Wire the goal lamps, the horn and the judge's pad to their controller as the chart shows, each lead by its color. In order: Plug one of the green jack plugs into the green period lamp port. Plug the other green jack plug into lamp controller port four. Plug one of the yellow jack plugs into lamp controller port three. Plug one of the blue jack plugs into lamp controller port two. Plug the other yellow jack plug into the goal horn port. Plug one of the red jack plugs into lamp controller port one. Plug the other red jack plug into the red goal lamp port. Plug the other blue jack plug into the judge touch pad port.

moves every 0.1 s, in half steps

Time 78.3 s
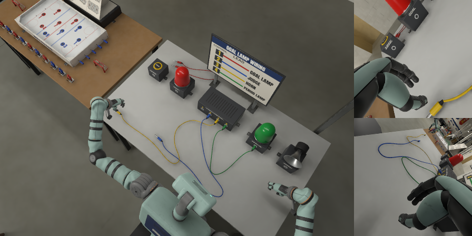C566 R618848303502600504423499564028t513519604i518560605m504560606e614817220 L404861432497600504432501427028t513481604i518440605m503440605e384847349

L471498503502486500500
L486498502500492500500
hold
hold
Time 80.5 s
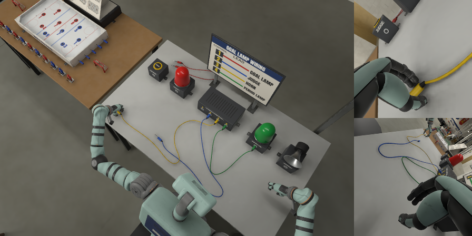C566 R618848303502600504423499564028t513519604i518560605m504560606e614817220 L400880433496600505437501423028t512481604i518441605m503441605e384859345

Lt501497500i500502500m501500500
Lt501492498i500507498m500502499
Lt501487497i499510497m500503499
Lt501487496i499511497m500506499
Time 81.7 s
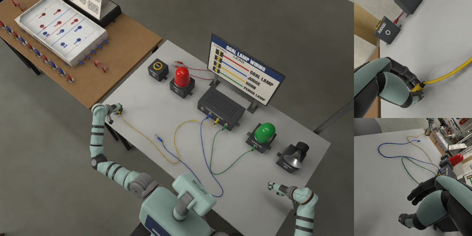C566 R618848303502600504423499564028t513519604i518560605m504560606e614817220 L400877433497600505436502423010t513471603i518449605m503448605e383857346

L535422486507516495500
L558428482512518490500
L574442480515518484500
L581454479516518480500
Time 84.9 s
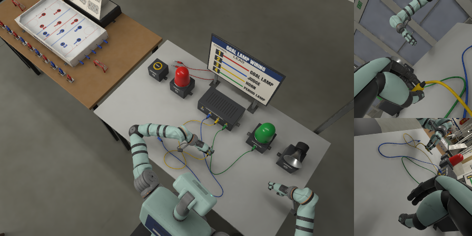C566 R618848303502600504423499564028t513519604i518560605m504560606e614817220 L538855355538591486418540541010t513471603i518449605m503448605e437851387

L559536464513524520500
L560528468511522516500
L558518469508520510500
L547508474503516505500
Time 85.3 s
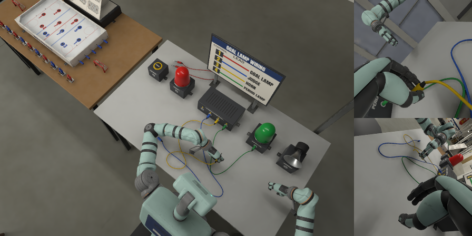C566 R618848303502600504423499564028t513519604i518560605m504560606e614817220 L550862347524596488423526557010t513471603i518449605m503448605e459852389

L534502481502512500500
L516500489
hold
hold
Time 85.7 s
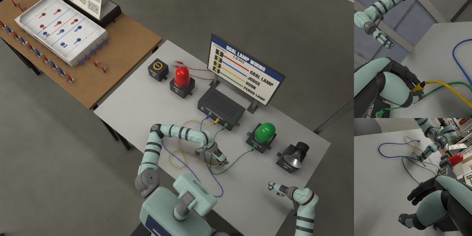C566 R618848302502600504423499564028t513519604i518560605m504560606e614817220 L555863345523597487426526562010t513471603i518449605m503448605e465852388

hold
hold
hold
L498496502
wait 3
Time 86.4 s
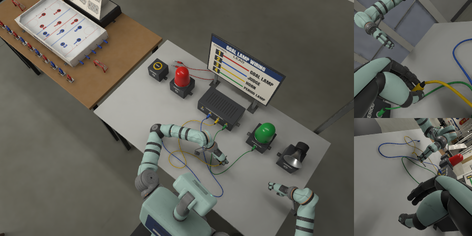C566 R618848303502600504423499564028t513519604i518560605m504560606e614817220 L555863345523597487426526562010t513471603i518449605m503448605e465853388

B501496500
B503485500
L502498498 B506471500
B510459500
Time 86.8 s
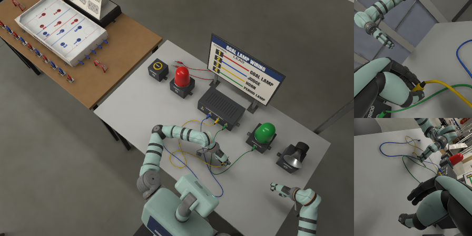C566 R622847300503600504423500564028t513519604i518560605m504560606e620817217 L560863343524596487426527562010t513471603i518449605m503448605e471853385

B512450500
B512446500
B512447500
B511453500
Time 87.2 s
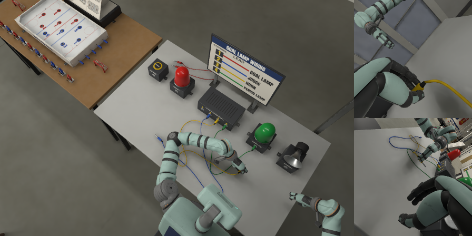C566 R645849289502600504423499564028t513519604i518560605m504560606e641817206 L583863331523597487426526562010t513471603i518449605m503448605e492853374

B508464500
B505478500
hold
hold
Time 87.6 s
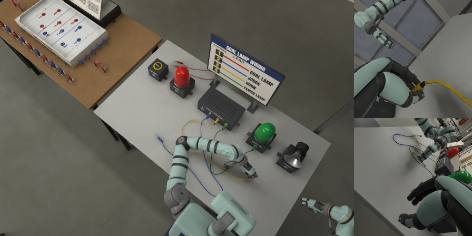C566 R655848283502600504423499564028t513519604i518560605m504560606e650817202 L592863326523597487426525562010t513471603i518449605m503448605e501853369

hold
hold
hold
hold
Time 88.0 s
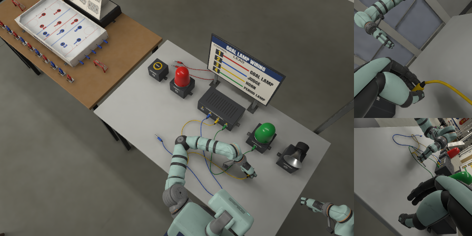C566 R654848284502600504423499564028t513519604i518560605m504560606e650817201 L592863327523597487426526562010t513471603i518449605m503448605e501853369

hold
hold
L513498494
L537498486
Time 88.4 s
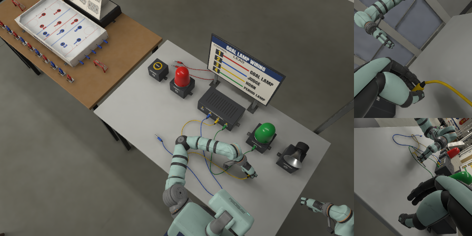C566 R654848284502600504423499564028t513519604i518560605m504560606e650817201 L593863326523596487426526562010t513471603i518449605m503448605e503853369

L561500478
L578500473
L586500470
L590502473
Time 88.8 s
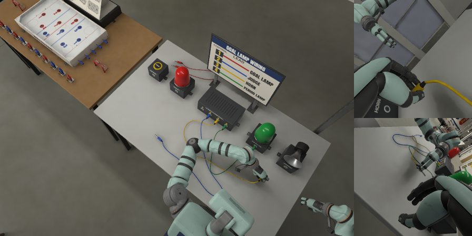C566 R654848284502600504423499564028t513519604i518560605m504560606e650817202 L609864321522597487426525562010t513471603i518449605m503448605e519852365

L590508483
L588514497
L574520517
L556522530
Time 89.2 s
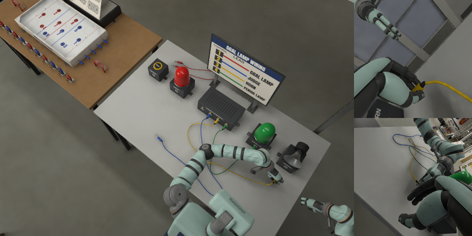C566 R654848284502600504423499564028t513519604i518560605m504560606e650817202 L629867320522597487426525562010t513471603i518449605m503448605e535852356

L537518531
L522512524501498496500
L507506516
hold
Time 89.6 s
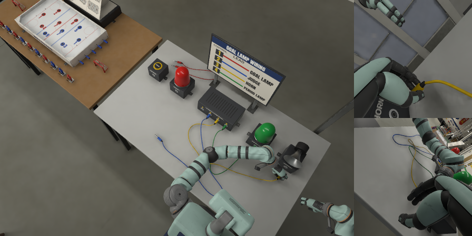C566 R654848284502600504423499564028t513519604i518560605m504560606e650817201 L635871325523596487426526562010t513471603i518449605m503448605e539853352

hold
hold
L505498505502500498500
L512498512502498498500
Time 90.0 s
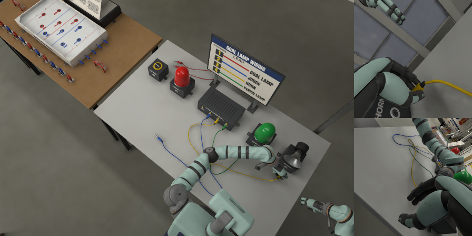C566 R654848284502600504423499564028t513519604i518560605m504560606e650817201 L636871326524596488426526562010t513471603i518449605m503448605e539853352

L510498514502498498500
L506496511
L505496507
L505496505
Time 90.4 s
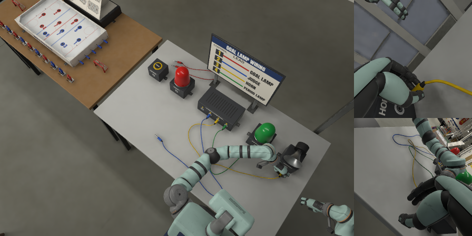C566 R654848284502600504423499564028t513519604i518560605m504560606e650817201 L638871328524596489425526561010t513471603i518449605m503448605e541852351

L503496507
L501496508
L501496506
L503496507
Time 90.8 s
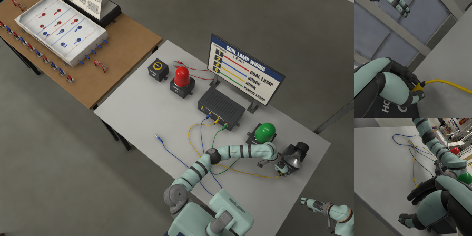C566 R654848284502600504423499564028t513519604i518560605m504560606e650817201 L640871330524596489425526561010t514471604i518449605m503449605e542852350

hold
hold
hold
L500498502t501480492i499514494m500507497
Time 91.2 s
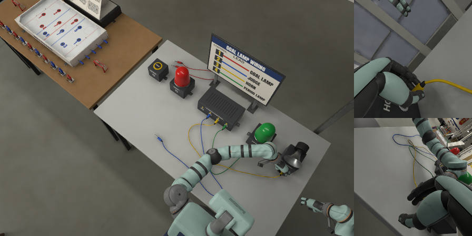C566 R654848284502600504423499564028t513519604i518560605m504560606e650817201 L640871331524596489425526561010t514471604i518449605m503449605e542851349

L503498507t504468482i499523488m501511494
L502496511t504465479i498526486m501513493
L504498513t504465478
L505500515t504465479
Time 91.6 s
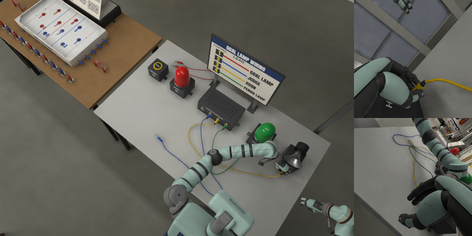C566 R654848284502600504423499564028t513519604i518560605m504560606e650817201 L641871332524596489426526562007t514469603i518450605m504449604e544851348

L505500517
L507498516
L507500517
L509500520
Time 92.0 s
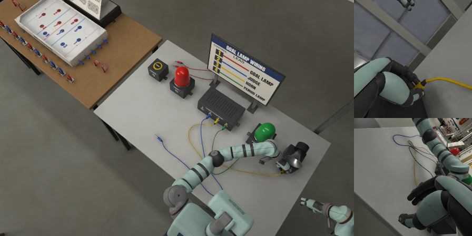C566 R654848283502600504423499564028t513519604i518560605m504560606e650817202 L643871334524596488426526562007t515469603i519450605m505449604e546850346

L510500522t503465478m499512495
L509500518
L505500515
hold
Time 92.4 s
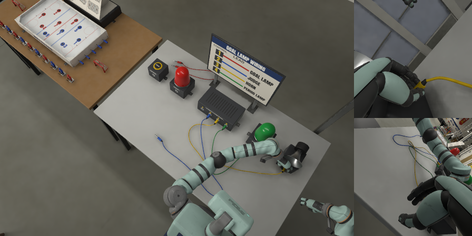C566 R654848283502600504423499564028t513519604i518560605m504560606e650817202 L644871336524596488426526562007t517469603i519450605m503449604e548848344

hold
hold
hold
L501500506
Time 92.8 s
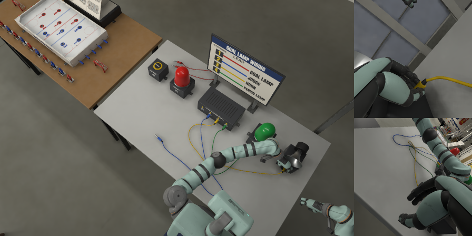C566 R654848284502600504423499564028t513519604i518560605m504560606e650817202 L644871336524596488426526562007t517469603i519450605m503450604e548848344

L498498500
L494498497
L495496495
L495496495
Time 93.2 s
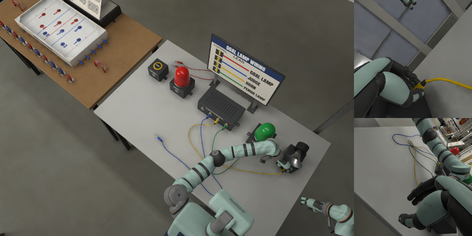C566 R654848284502600504423499564028t513519604i518560605m504560606e650817202 L644871335524596489426526562007t515469603i519450605m502449604e547849346

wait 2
Lt503472486i498520491m502510496
Lt501490497i499507498m501503499
Lt500501500i500499500m500499500
Lt500501500i501499500m499499500
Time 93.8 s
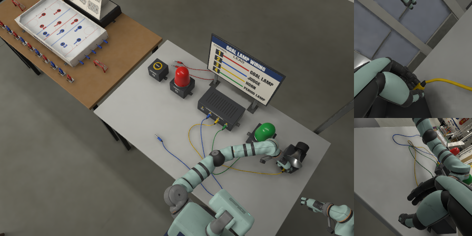C566 R654848284502600504423499564028t513519604i518560605m504560606e650817201 L644871335524596489425526561010t515471604i518449605m503449605e546849346

Lt500501500i501498500m499498500
Lt500501500i500498500m499497500
Lt500506500i500494500m500494500
Lt499509500i499493500m501494500
